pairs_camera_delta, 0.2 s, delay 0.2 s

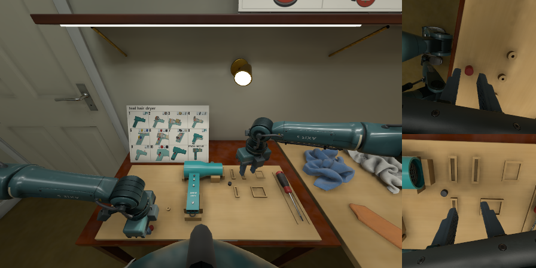R 188 150 545, 0 79 61, 97 -15 20, 38. L -173 303 448, 0 79 61, 0 -61 79, 28. Base. Head 0 38. Camera 1289, 0 -79 -61

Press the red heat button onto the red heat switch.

R: position x=+0 y=+0 z=+0 grip=-11 | L: position x=-1 y=+16 z=+12
